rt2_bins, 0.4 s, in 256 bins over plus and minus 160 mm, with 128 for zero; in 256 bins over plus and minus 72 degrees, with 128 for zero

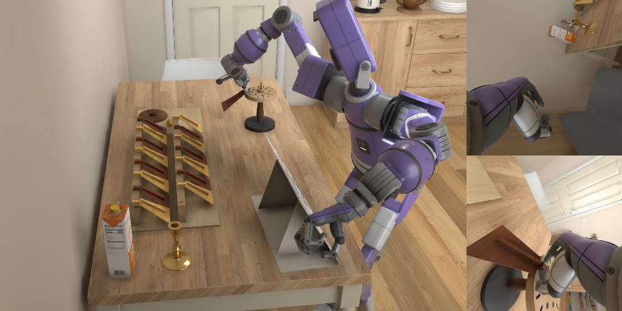R -6 -662 177, -48 24 -85, -53 -85 6, 11, tips 18 29 107, 18 65 108, 6 45 69, -10 42 61. L 752 395 333, 56 30 -78, -56 83 -8, 9, tips 17 -29 107, 18 -64 107, 6 -43 75, -10 -40 66. Base. Camera 1515 989 1147, -57 -65 -50, -76 65 1

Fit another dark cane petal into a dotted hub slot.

0 152 159 159 129 129 101 229 128 128 128 128 128 127 128 127 131 128 127 131 128 128 128 128 128 128 228 128 128 128 128 128 128 128 128 128 128 128 128 128 128 128
